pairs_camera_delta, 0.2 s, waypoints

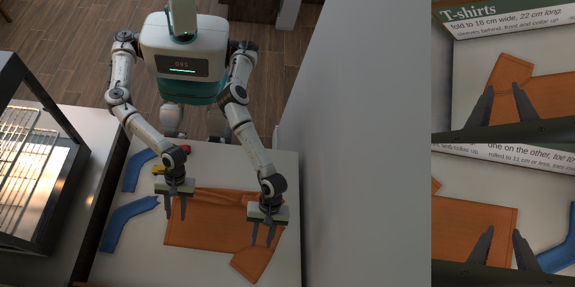R -142 258 1021, -6 83 55, -99 -10 4, 40. L 156 339 979, -6 84 54, -99 -10 4, 40. Base. Camera 1829, 1 -50 -87

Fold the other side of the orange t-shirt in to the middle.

R: position x=-1 y=+3 z=+1 rotation rx=+0.3 ry=+0.0 rz=+0.0 | L: position x=-1 y=+3 z=+1 rotation rx=+0.3 ry=+0.0 rz=+0.0 | base forward=+36 left=+0 turn_left=+0.0
